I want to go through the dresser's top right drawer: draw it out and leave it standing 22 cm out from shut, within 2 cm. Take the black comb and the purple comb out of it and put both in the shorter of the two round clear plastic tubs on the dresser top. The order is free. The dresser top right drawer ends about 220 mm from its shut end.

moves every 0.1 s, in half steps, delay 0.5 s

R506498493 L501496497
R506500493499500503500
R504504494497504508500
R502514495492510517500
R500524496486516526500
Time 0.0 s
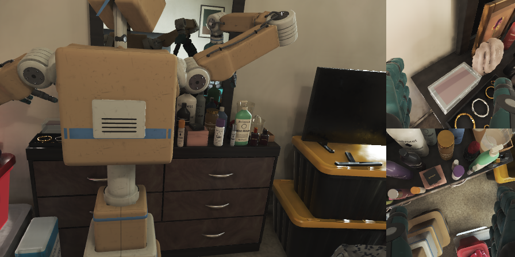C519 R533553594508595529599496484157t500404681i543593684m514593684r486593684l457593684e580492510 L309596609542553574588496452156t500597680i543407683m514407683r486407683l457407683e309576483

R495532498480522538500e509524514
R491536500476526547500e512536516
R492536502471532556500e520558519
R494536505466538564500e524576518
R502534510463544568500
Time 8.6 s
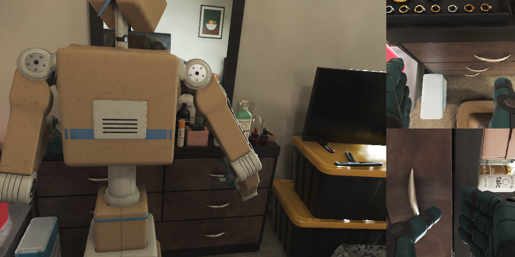C519 R563672593480505598501400505033t500469680i543527683m514527683r486527683l457527683e556608476 L358650543488582556598500520156t500597680i543407683m514407683r486407683l457407683e382616427

R499494498
hold
R498494496
hold
R499496498
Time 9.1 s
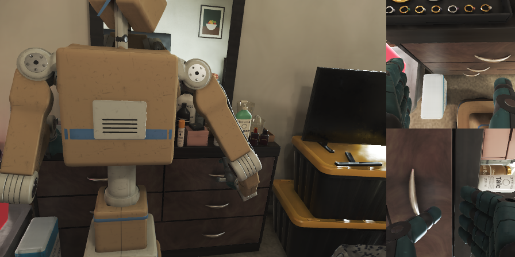C519 R562672592479505598501400505033t500469680i543527683m514527683r486527683l457527683e556608475 L358650543488582556598500520156t500597680i543407683m514407683r486407683l457407683e382617427

R499500498 L499500498
R497510499e501512502 L499512498e498512501
R497524499e502528499 L497528499e496528502
R499538498498500501500e501540502 L496540497e498540501
R501548497e497544508 L499548498e506542499
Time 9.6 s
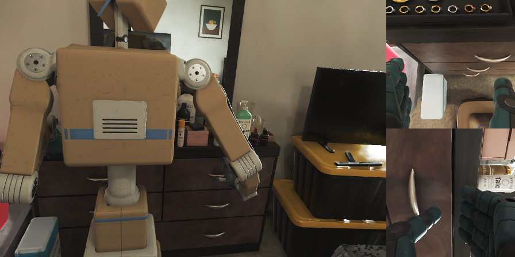C519 R563672592479505598501400505033t500469680i543527683m514527683r486527683l457527683e556608475 L358650543488582556598500520156t500597680i543407683m514407683r486407683l457407683e382617427

R499548498e497546508 L501548497e506540499
R499542498e498544505 L499544498500500500500e503542501
R499538498e499542503 L499542498e500540500
R499538498e501540502 L499540498e500540500
R497536499e502540499 L499538498e498540501
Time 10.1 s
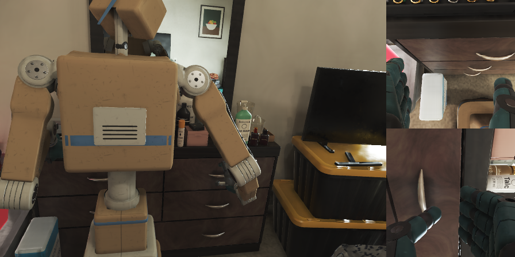C519 R562681592479506598501400506033t500469680i543527683m514527683r486527683l457527683e556616476 L358659543488582556598500520156t500597680i543407683m514407683r486407683l457407683e382624427

R497536499e501540502 L499538498e498540501
R499532498e504538498 L499534498e496540500
R500520500e507530492 L497522499e489538501
hold
hold
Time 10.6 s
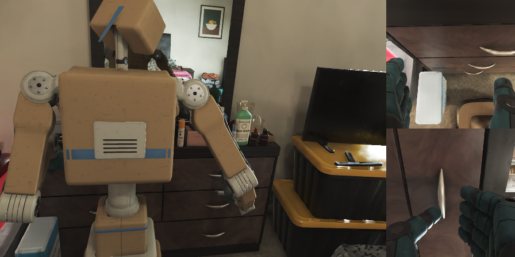C519 R562693592479506598501400506033t500469680i543527683m514527683r486527683l457527683e555628477 L358671543489582556598500520156t500597680i543407683m514407683r486407683l457407683e383635427

hold
hold
hold
R492496521504500498500
R487494544
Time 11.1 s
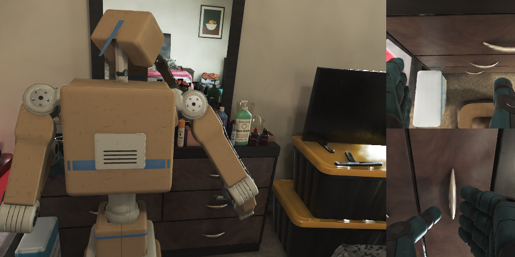C519 R562698592479506598501400506033t500469680i543527683m514527683r486527683l457527683e557633475 L358676543488582556598500520156t500597680i543407683m514407683r486407683l457407683e381642427

R485494553503500496500
R488496545
R490494540501502497500
R492496535502502499500
R491496528
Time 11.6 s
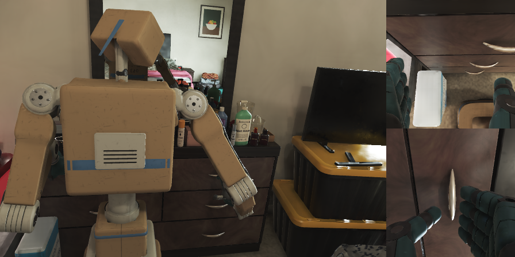C519 R561698597479504598501400504033t500469680i543527683m514527683r486527683l457527683e556635479 L358676543488582556598500520156t500597680i543407683m514407683r486407683l457407683e381642427

R493496523 L499498498
R497496512
hold
R499496498
hold
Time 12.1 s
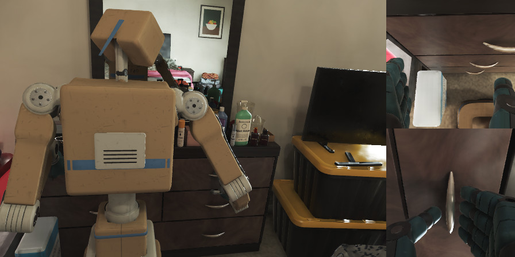C519 R559698608480503598499400503033t500469680i543527683m514527683r486527683l457527683e553638488 L358676543488582556598500520156t500597680i543407683m514407683r486407683l457407683e381642427

Rt500502500i500498500m500498500r500498500l500498500
Rt500504500i500495500m500495500r500495500l500495500
Rt500504500
Rt500504500i500496500m500496500r500496500l500496500
Rt500504500i500496500m500496500r500496500l500496500
Rt500504500i500496500m500496500r500496500l500496500
Rt500504500i500496500m500496500r500496500l500496500
